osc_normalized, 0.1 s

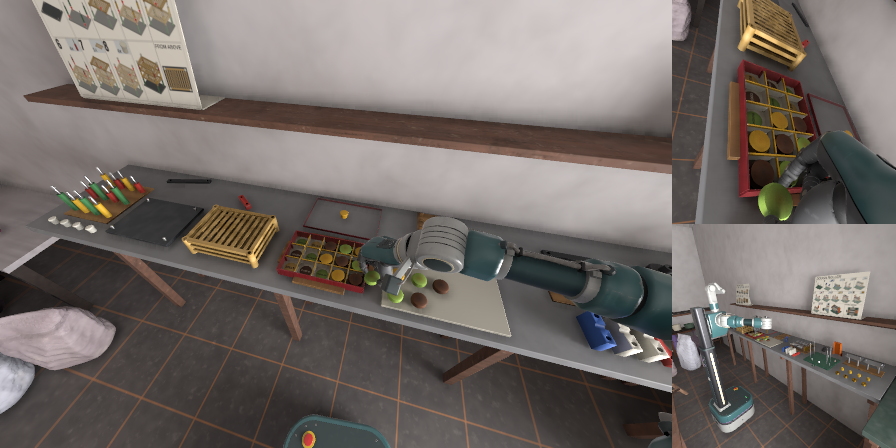R 434 -34 63, -1 -1 -100, 62 79 -1, 17, tips 15 24 124, 15 68 125, 6 44 66, -10 41 59, -21 40 53. Base. Head 9 46. Camera 133 8 542, 69 11 -72, 15 -99 0

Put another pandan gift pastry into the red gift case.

[0.025, 0.153, 0.001, -0.001, -0.002, 0.027, 0.96, 0.000, 0.000, 0.000, 0.000, 0.000, 0.000, 0.000, 0.000, 0.000, 0.000, 0.000, 0.000, 0.000, 0.000, 0.000, 0.000, 0.000, 0.000, 0.000, 0.000]
